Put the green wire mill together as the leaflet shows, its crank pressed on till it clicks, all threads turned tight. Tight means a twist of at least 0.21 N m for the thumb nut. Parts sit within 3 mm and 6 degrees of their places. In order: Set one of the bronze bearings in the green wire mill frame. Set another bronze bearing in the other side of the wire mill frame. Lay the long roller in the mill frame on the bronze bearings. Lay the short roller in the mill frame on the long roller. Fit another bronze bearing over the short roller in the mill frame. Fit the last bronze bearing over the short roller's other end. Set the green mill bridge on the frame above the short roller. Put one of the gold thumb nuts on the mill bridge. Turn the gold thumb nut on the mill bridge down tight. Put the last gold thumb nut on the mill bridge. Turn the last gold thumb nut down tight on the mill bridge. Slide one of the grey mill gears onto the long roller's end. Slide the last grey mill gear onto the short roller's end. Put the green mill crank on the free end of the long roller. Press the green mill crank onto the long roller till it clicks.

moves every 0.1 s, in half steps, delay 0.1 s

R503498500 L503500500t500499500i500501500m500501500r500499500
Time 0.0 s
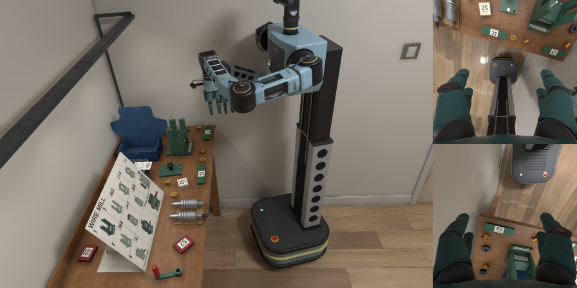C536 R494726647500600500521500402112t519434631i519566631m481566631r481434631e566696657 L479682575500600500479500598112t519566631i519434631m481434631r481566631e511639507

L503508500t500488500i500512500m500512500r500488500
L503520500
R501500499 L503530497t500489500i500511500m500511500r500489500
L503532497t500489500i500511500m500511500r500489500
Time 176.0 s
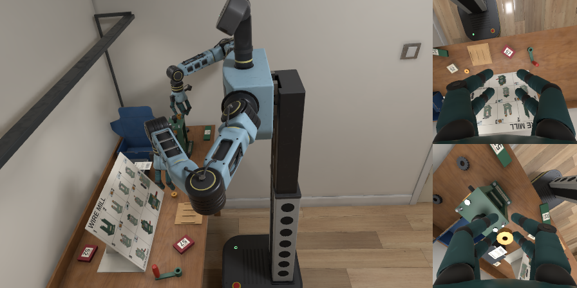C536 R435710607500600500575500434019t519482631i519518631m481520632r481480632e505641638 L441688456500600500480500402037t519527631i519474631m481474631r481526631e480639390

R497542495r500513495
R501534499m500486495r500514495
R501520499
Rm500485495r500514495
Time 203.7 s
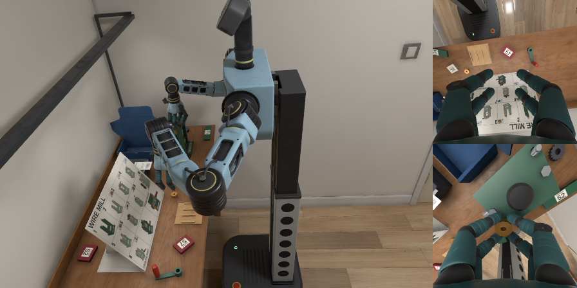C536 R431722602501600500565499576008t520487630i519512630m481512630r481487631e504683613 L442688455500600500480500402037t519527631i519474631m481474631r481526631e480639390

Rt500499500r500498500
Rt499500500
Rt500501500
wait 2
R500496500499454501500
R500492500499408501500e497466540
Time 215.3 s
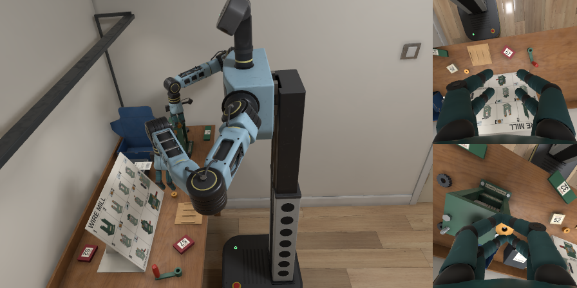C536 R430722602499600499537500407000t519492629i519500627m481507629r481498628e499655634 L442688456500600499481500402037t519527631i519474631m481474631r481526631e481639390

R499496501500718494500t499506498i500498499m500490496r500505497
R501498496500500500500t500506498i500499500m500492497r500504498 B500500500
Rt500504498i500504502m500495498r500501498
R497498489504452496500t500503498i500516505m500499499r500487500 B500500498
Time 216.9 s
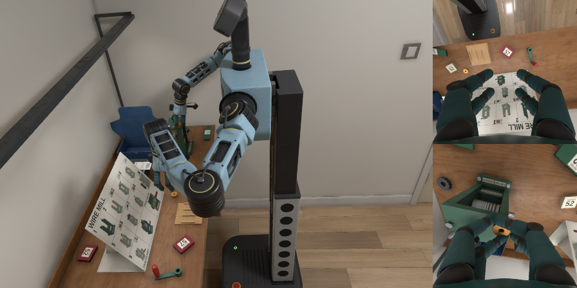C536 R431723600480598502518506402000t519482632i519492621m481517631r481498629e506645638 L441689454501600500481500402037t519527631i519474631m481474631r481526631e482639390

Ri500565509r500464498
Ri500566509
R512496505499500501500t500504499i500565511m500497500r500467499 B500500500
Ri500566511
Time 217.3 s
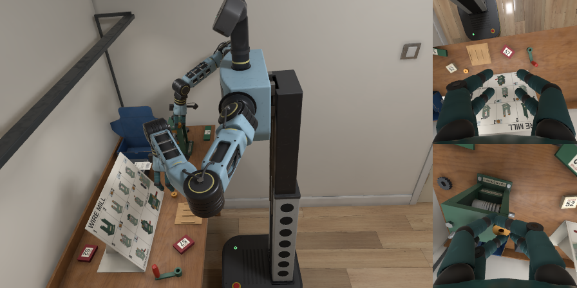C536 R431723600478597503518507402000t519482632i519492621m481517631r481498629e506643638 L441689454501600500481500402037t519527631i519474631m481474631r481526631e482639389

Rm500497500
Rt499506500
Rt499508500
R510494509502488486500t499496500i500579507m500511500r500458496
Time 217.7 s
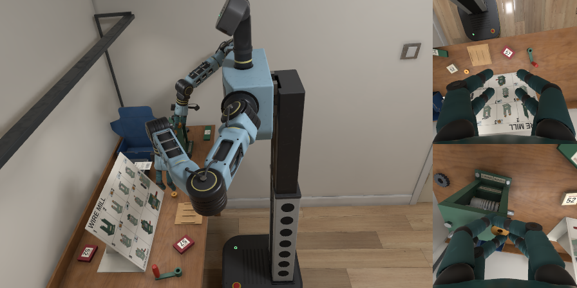C536 R431723600474597502517507402000t519481631i519490620m481514631r481497628e506644638 L442689455500600500481500402037t519527631i519474631m481474631r481526631e481639390

R513492512502466486500t499494500
R515490513504446487500t499493500
R515484516504432487500t499493501
R511480518502442486500t499494501i500579507
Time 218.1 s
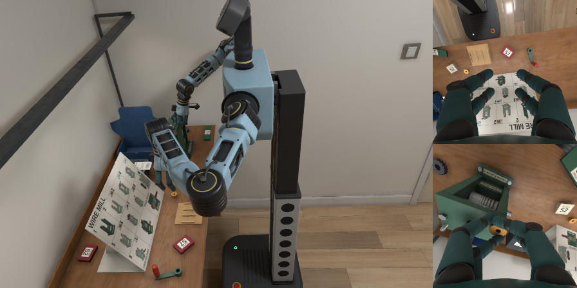C536 R432723599473596498540509409000t519478630i519490619m481524631r481490628e506641638 L442689455500600500481500402037t519527631i519474631m481474631r481526631e481639390

R509472516498460487500t499494501r500465497
R509468514497478495500t500498501r500464499
Rt500501500i500516500r500489502
Rt501503500i500476501r500510505
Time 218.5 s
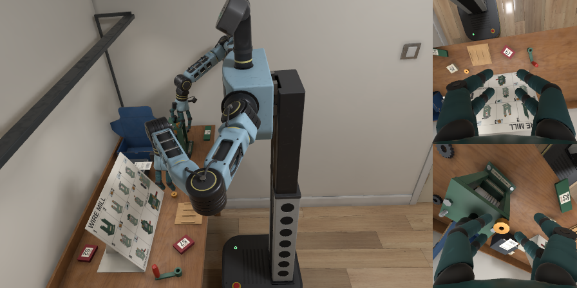C536 R434719602480598493562507422072t518472632i519561629m481525631r481457626e506636639 L442688455500600500480500402037t519527631i519474631m481474631r481526631e481639390

Ri500466502r500517505 L497500497
Ri500474500r500514503
hold
Rt500506500i500496500m500495500
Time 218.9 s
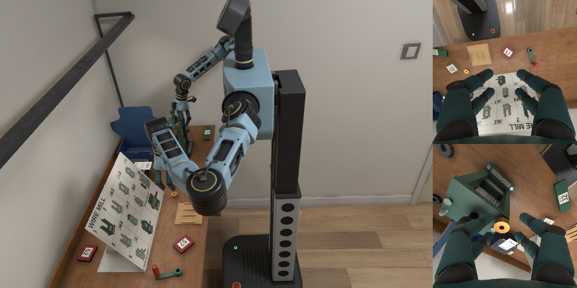C536 R432720601481598493562506422037t519475631i519528631m481525631r481473631e506637639 L441689455501600500481500402037t519527631i519474631m481474631r481526631e481639390

R500490500502512491500i500488500m500494500r500511501
R492482500505526480500t500506500i500494500
R486476501507542471500t500505500i500494500m500494500r500505500
R484476499507552468500t500503499i500495499m500496499r500504499
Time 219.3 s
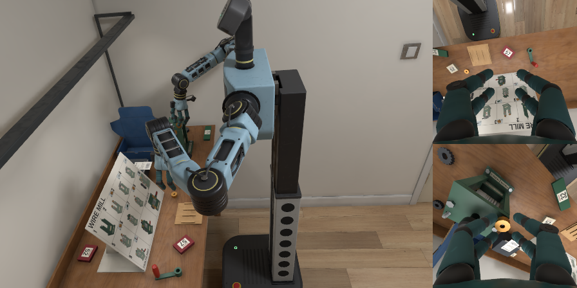C536 R432718602489599496552502415023t519482631i519521632m481519631r481482632e504645638 L442688455500600500481500402037t519527631i519474631m481474631r481526631e481639390

R489484498504570474500t500511496i500483494m500484494r500515494
R494494497501588484500t500504498i500494498m500495498r500506498
R501504499501604493500t500508497i500488495m500488495r500513495
R503510500501612499500t500495502i500505502m500506502r500494502e499530489
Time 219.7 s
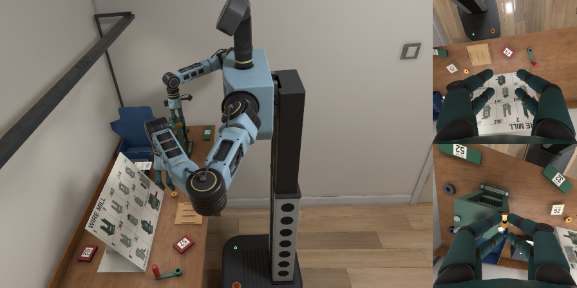C536 R430716602500600499516499401006t519489629i519511629m481510628r481490629e500653635 L442688455500600500481500402037t519527631i519474631m481474631r481526631e481639390

R504514498500608500500m500507503r500493503
R503516500500594500500i500507503
R501522499500564500500
R503528500500534500500t500504501i500497501m500497501r500503501
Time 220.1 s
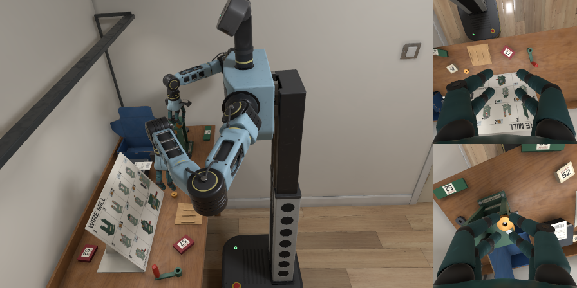C536 R430718602500600500458500409014t519484631i519515630m481515631r481485631e500657633 L442688455500600500481500402037t519527631i519474631m481474631r481526631e481640390

R503524500t500504500r500505500
Rt500505500m500495500
Rt500506500i500495500m500494500r500506500
Ri500495500m500494500r500505500
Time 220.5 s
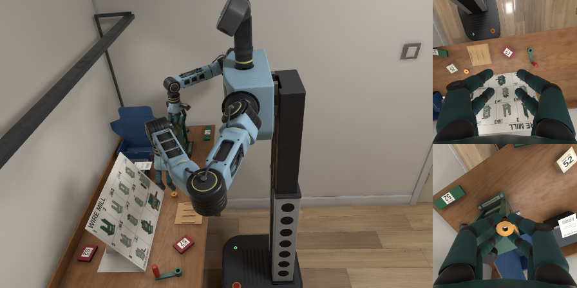C536 R430722602500600500449500414007t519489631i519512631m481512631r481488631e501659632 L442688455500600500481500402037t519527631i519474631m481474631r481526631e481640390

Rt500505500i500499500m500494500r500500499
Ri500498499m500495499r500502499
Rt500511494i500483492m500482491r500518491
Rt500521487i500468480m500467478r500533480
Rt499529479i500459466m500458464r500542466
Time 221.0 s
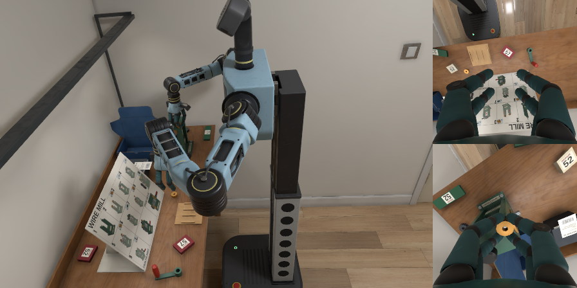C536 R430722602500600500450500414001t519493631i519509631m481509632r481490631e501659632 L442688455500600500481500402037t519527631i519474631m481474631r481526631e481640390

R503498500500506500500t499526482i500461468m500461467r500539468
R504496501500540500500
R506496503500576500500t499518488m500464469r500535470
R506496503500574500500
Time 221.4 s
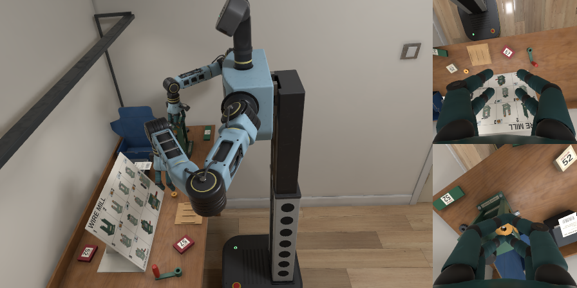C536 R430722601500600500445500416000t520502626i519507630m481504630r481497629e501660632 L441689455501600500481500402037t519527631i519474631m481474631r481526631e481640390

R506496503501548499500
R506496500m500461467r500532471
Ri500461467
R507498501t498518488
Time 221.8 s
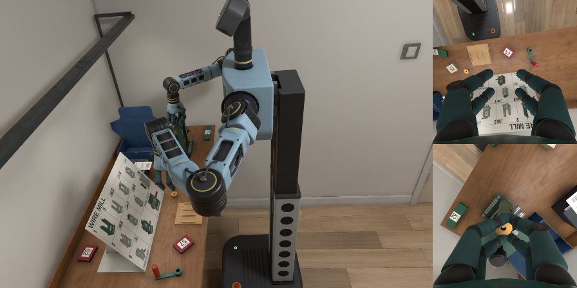C536 R430722602500600500422500438000t521502626i519508631m481507631r481499628e501661631 L441688455500600500481500402037t519527631i519474631m481474631r481526631e481639390

Ri500460466r500533471
R509498502501518501500i500461467
R509498502501550501500
R509498502500566500500
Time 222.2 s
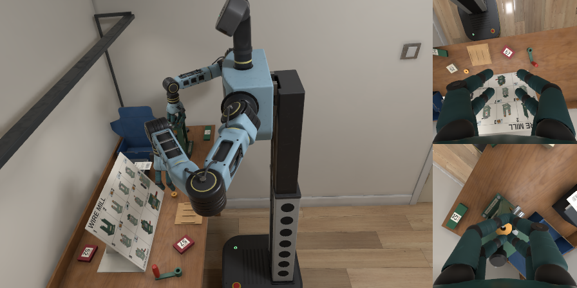C536 R429722602500600500420500440000t520502626i519508631m481507631r481499628e501662631 L441688455500600500481500402037t519527631i519474631m481474631r481526631e481639390

R510498501500552500500
R508498500i500460466m500458465r500530474
hold
Rr500527476
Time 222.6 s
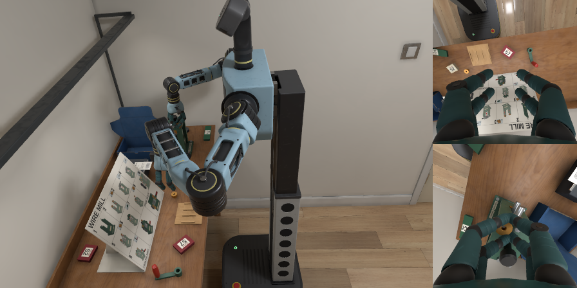C536 R430722602500600500406500465000t521502626i519509632m481510632r481504625e501663630 L442688455500600500481500402037t519527631i519474631m481474631r481526631e481639390

hold
R507500501500506500500
R507500501500530500500
R507500501500556500500
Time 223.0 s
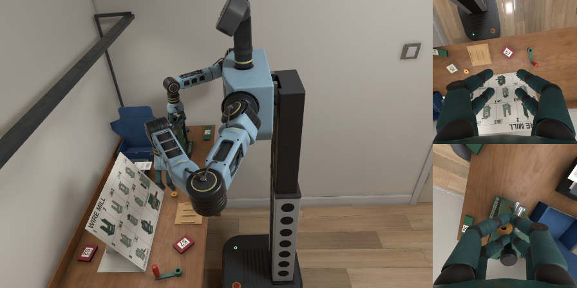C536 R430722602500600500406499467000t521502625i519509632m481510632r481504625e501663630 L442688455500600500481500402037t519527631i519474631m481474631r481526631e481640390

R507500501501556499500
R508500500
hold
hold
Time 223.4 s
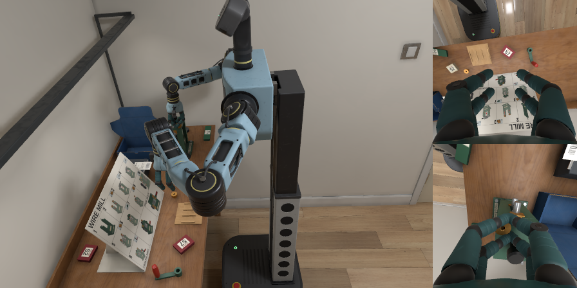C536 R429722602500600500400500492000t520502626i519507631m481510632r481504625e502665629 L441688455501600500481500402037t519527631i519474631m481474631r481526631e481639390

hold
R510502498500528500500
R510502498500552500500
R510502498500550500500
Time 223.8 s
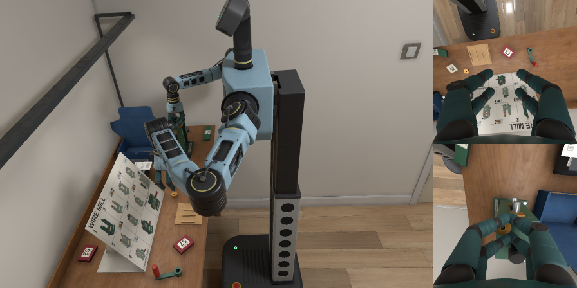C536 R429722602499600500400499500000t520502626i519508632m481510632r481504625e502665629 L442688455500600500481500402037t519527631i519474631m481474631r481526631e481639390

R511502499499530499500
R511502497499512499500r500526477
hold
R511504497
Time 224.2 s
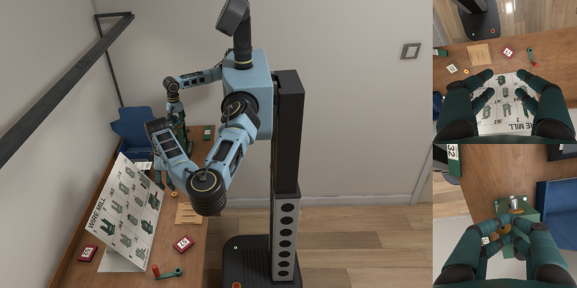C536 R429721602499600500402499517000t520502625i519509632m481511632r481504625e502666629 L441688455500600500481500402037t519527631i519474631m481474631r481526631e481639390

hold
R511504497499498499500t499515490i500462469m500459468r500523481
R511504497500492497500t499503498i500477485m500474484r500508494
R511504497500490497500t499488504i500498497m500496496r500488504
Rt499482506i500506499m500505499r500480506
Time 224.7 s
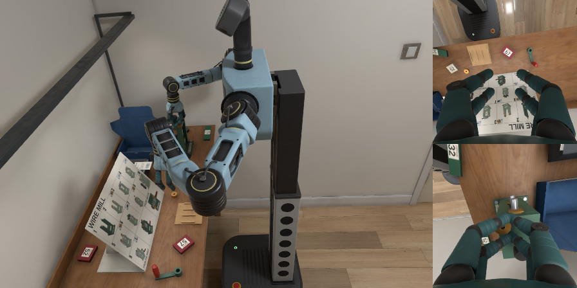C536 R429722602500600500401500515000t520502625i519510632m481511632r481504625e502666629 L442688455500600500481500402037t519527631i519474631m481474631r481526631e481639390

R511502497500496500500m500504499
Rt499480507r500480507
R517502496500484500500t499479507i500502500r500479508
R517502496500460497500t498477507r500477508
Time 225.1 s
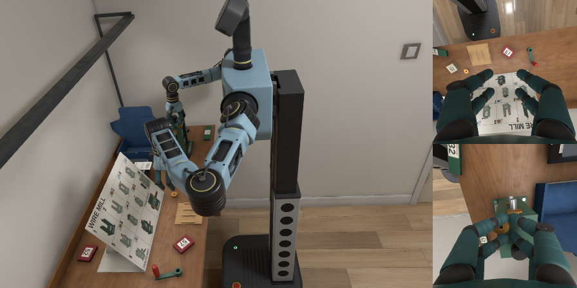C536 R428721602499600501401499513001t520497626i519515631m481515631r481498625e502666629 L441689455501600500481500402037t519527631i519474631m481474631r481526631e481639390

R517498496500438497500t498475507r500475508
R513496498500424497500t498478505r500474507
R506494500500420500500t499497501r500477505
R500494500500420500500t500509499r500501500
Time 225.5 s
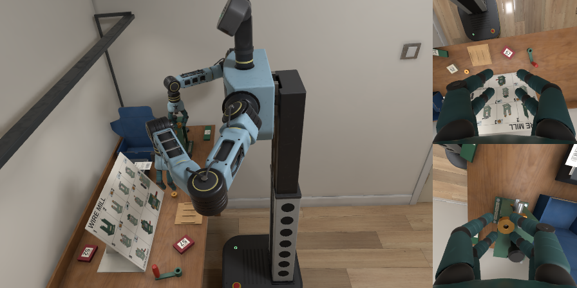C536 R431720602500600500402500479027t518472633i519515631m481515631r481476633e502664630 L442688455500600500481500402037t519527631i519474631m481474631r481526631e481640390

R497500500500420500500t500512498r500509498
R501506499500420500500r500512498
R503508500500420500500i500501500m500501500
R506510500500420500500r500504499
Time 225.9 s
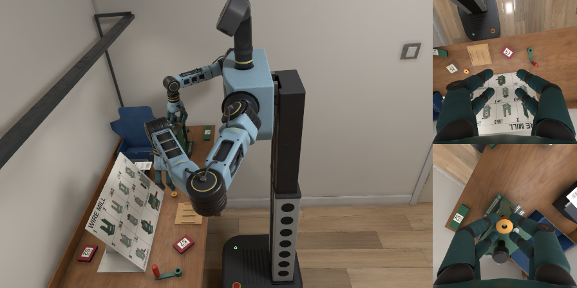C536 R430721602500600500422500437015t518484631i519515631m481515631r481481632e501661631 L442688455500600500481500402037t519527631i519474631m481474631r481526631e481640390

R503508500500434500500t500505500i500495500m500495500r500507499
R503504500500458500500t500505500i500495500m500495500
R500500500t500505500i500495500r500506500
Rt500505500i500495500m500495500r500505500
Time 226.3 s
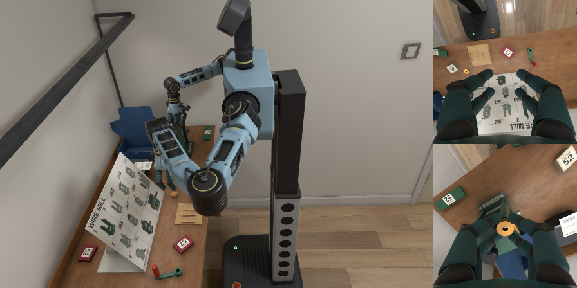C536 R430722602500600500449500414007t518488631i519512631m481512631r481488631e500659632 L442688455500600500481500402037t519527631i519474631m481474631r481526631e481640390

Rt500506500i500497500m500495500r500505500
Rt500506500i500500499m500495500r500501500
Rt500506499i500500499m500494499
Rt500507497i500490496m500490496r500509496
Rt500518490i500473486m500474485r500526485
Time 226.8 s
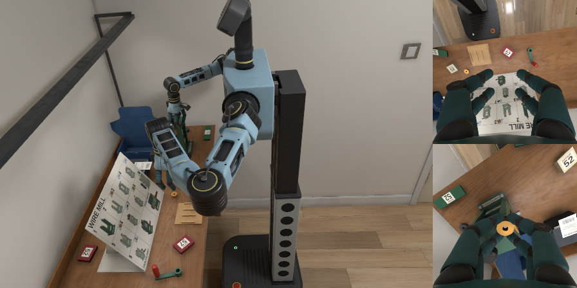C536 R430722602500600500450500414004t519492632i519512631m481510632r481490632e500659632 L442688455500600500481500402037t519527631i519474631m481474631r481526631e481640390

Rt500527482i500461473m500461471r500538472
R501498499500524500500t500529479i500460467m500460466r500540467
R503498500500564500500t499525482i500461468
R506496503500578500500t498518487m500464469r500536470
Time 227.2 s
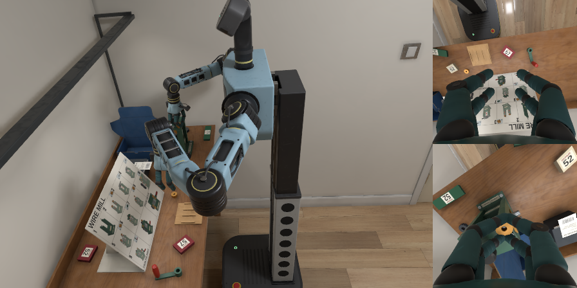C536 R430722601500600500448500415000t520502626i519507630m481504630r481496629e500660632 L442688455501600500481500402037t519527631i519474631m481474631r481526631e481640390

R506498503500560500500
Rm500462468
hold
R506498500t498519487
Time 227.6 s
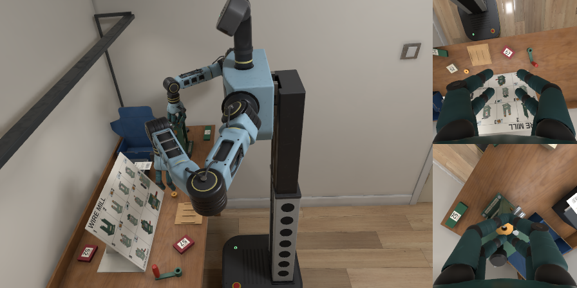C536 R430722602500600500422500437000t520502626i519508631m481507630r481498628e501661631 L442688455500600500481500402037t519527631i519474631m481474631r481526631e481640390

hold
R506498500501508501500i500460466
R506498500501538501500
R506498500501564501500
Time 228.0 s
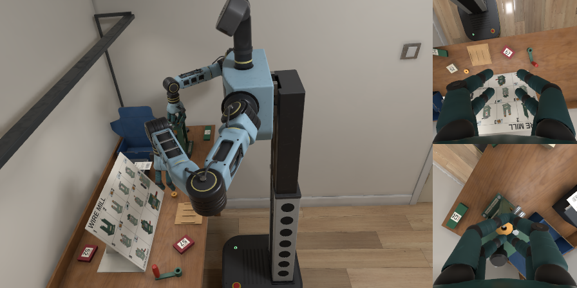C536 R430722602500600500421500439000t520502626i519509631m481507630r481498629e501661631 L442688455500600500481500402037t519527631i519474631m481474631r481526631e481640390

R508498500500562500500
hold
Rm500460466
R508500500r500529474
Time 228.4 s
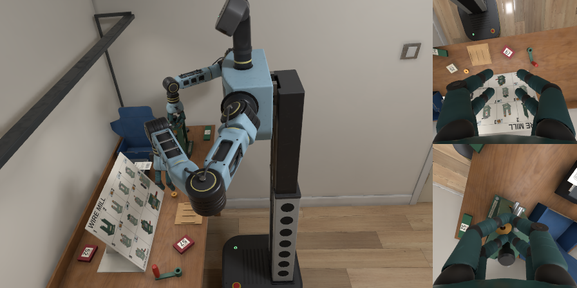C536 R430722602500600500406500465000t520503626i519508631m481509632r481502626e501662631 L441688455500600500481500402037t519527631i519474631m481474631r481526631e481639390

Rr500528476
Rm500458465
R508500500501518499500e501512493
R508500500501548499500
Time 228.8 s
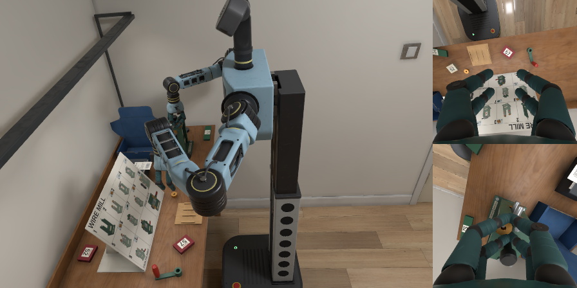C536 R430722602500600500406499466000t520503626i519509632m481509632r481503626e501663630 L442688455500600500481500402037t519527631i519474631m481474631r481526631e481639390

R508500500500558500500
R508502500500544500500i500459465
Ri500461466
Rm500457464
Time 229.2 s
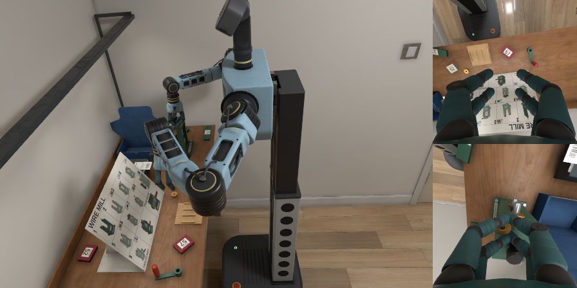C536 R429722602499600500400499491000t520502626i519507631m481510632r481504625e502665629 L441688455501600500481500402037t519527631i519474631m481474631r481526631e481639390

hold
Ri500460466
R510500498500506497500
R510500498499528499500
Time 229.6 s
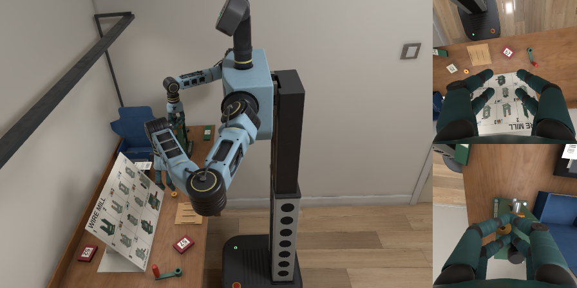C536 R429722602499600500400499493000t520503626i519509632m481511632r481504625e502665629 L442688455500600500481500402037t519527631i519474631m481474631r481526631e481639390

R510500498500550500500
R511502499500546500500
R511502499501528499500
hold
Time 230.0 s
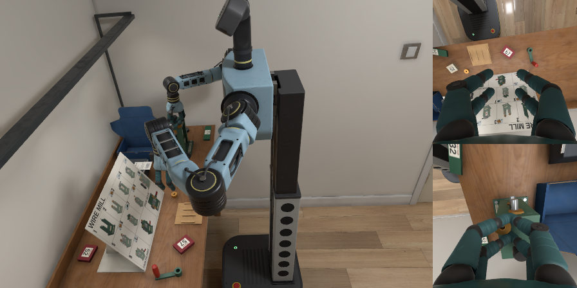C536 R429722602499600500401499515000t520503626i519509632m481511632r481505625e502666629 L442688455500600500481500402037t519527631i519474631m481474631r481526631e481639390

hold
R510504498499502499500
hold
hold
R510504498500494500500t499515490i500462469m500459468r500522481
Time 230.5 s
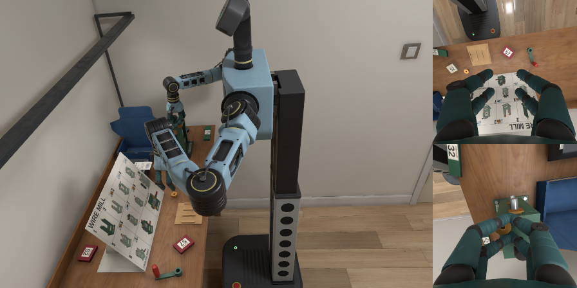C536 R429721602499600500402499518000t520503626i519509632m481511632r481505625e502666628 L442688455500600500481500402037t519527631i519474631m481474631r481526631e481639390

R510502498500488500500t499502498i500477485m500474484r500507494
R510500498500488500500t499487504i500499497m500496496r500487504
R510496498t499481506i500507499m500505499r500479506
R511490497
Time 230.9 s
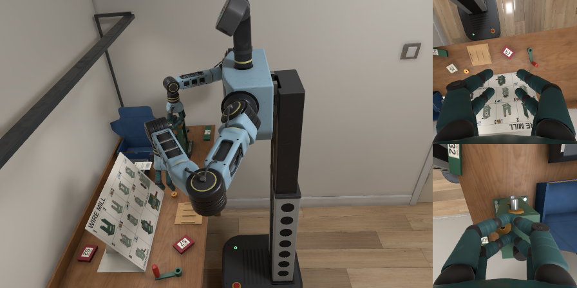C536 R429721602499600500401499513000t520502625i519510632m481511632r481503624e502666629 L441688455501600500481500402037t519527631i519474631m481474631r481526631e481639390

R511488497500498497500t499480507r500482507
R510492498t499483505r500483506
Rt499492502r500490503
Rt499500500r500497501
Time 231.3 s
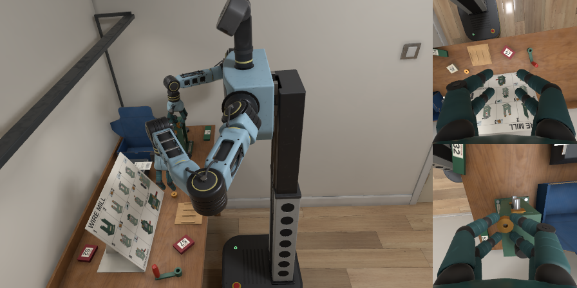C536 R431720602500600500401500512018t519482632i519516631m481516631r481485631e502666629 L442688455500600500481500402037t519527631i519474631m481474631r481526631e481639390

Rt500504499r500501500
Rt500504499
hold
R503502500500486500500t500502500i500499501m500499500r500502500
